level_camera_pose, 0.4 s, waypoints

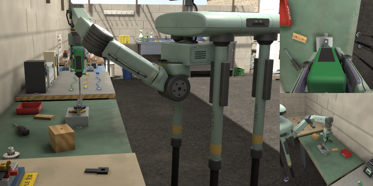R -290 181 1509, 1 100 -1, 99 0 14, 41. Base. Camera 444, 0 21 98, 100 0 0
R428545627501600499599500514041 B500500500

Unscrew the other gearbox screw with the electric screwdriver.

R427549628500600499599500514032
